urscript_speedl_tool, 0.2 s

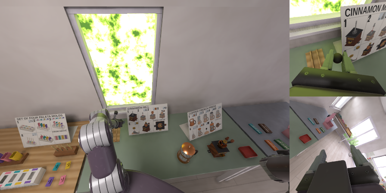R 666 497 166, 92 31 23, 38 -85 -38, 80. L -212 813 596, 25 70 67, 93 1 -37, 28. Base. Camera 1873, 0 65 76, 100 0 0

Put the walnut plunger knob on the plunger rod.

speedl(in_tool([0.000, 0.000, 0.000, 0.00, 0.00, 0.00]), a=5) # right
rq_move(37) # right
speedl(in_tool([0.144, 0.181, -0.009, -0.32, 0.01, 0.30]), a=5) # left
rq_move(205) # left
set_base([0.000, 0.000, 0.00])
